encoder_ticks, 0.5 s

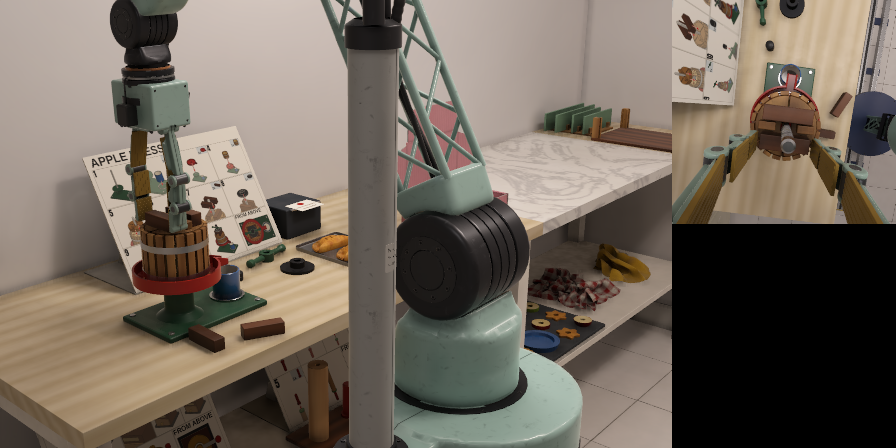R joints -6 23 115 -1 43 92, 669 61 220, -1 -1 -100, -100 -8 1, 90. Torso joints 64. Base. Camera -640 832 683, 70 -64 -31, -68 -73 -1
1984,2307,3352,2042,2537,3091,90,64,0,0,2048

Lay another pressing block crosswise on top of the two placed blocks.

1985,2294,3345,2042,2557,3078,92,64,0,0,2048
